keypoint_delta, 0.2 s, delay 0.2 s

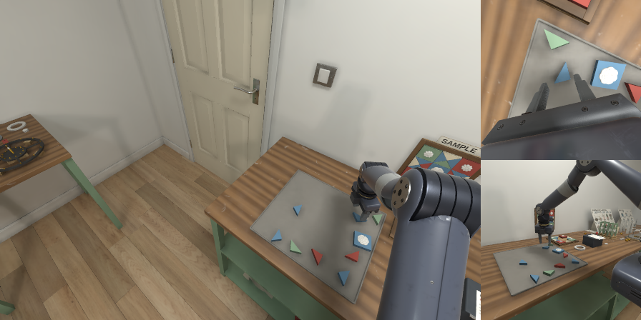R 460 715 454, 19 98 1, 3 1 -100, 52. Base. Camera 771, 0 70 72, 100 0 0

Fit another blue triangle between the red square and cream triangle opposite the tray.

R500501501498501499498500499 B500500500
